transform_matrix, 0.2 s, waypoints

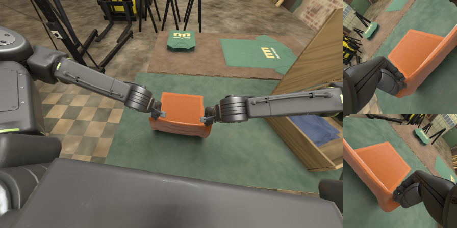R 383 -117 175, -20 -3 -98, 97 17 -20, 0, tips 13 29 104, 18 41 105, 3 39 105, -10 38 102, -23 39 92. L 383 116 175, -20 3 -98, -96 17 20, 0, tips 12 -28 103, 18 -38 104, 3 -38 105, -10 -38 102, -23 -68 92. Base. Head 8 58. Camera 122 9 637, 52 7 -85, 14 -99 0
right matrix: -0.170 0.966 -0.196 0.383 0.986 0.167 -0.031 -0.117 0.003 -0.199 -0.980 0.175; gripper: 0.000; thumb: 0.013 0.029 0.104; index: 0.018 0.041 0.105; middle: 0.003 0.039 0.105; ring: -0.010 0.038 0.102; little: -0.023 0.039 0.092
left matrix: -0.171 -0.965 -0.201 0.383 -0.985 0.168 0.034 0.116 0.001 0.203 -0.979 0.175; gripper: 0.000; thumb: 0.012 -0.028 0.103; index: 0.018 -0.038 0.104; middle: 0.003 -0.038 0.105; ring: -0.010 -0.038 0.102; little: -0.023 -0.068 0.092
base: 0.000 0.000 0.000
head: 0.139 1.011

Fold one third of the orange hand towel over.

right matrix: -0.169 0.960 -0.225 0.373 0.986 0.165 -0.039 -0.117 -0.001 -0.228 -0.974 0.153; thumb: 0.020 0.071 0.074; index: 0.014 0.014 0.089; middle: 0.005 0.025 0.096; ring: -0.010 0.039 0.102
left matrix: -0.172 -0.958 -0.231 0.373 -0.985 0.167 0.040 0.116 0.000 0.234 -0.972 0.153; thumb: 0.019 -0.069 0.075; index: 0.014 -0.015 0.089; middle: 0.005 -0.025 0.096; ring: -0.010 -0.039 0.102
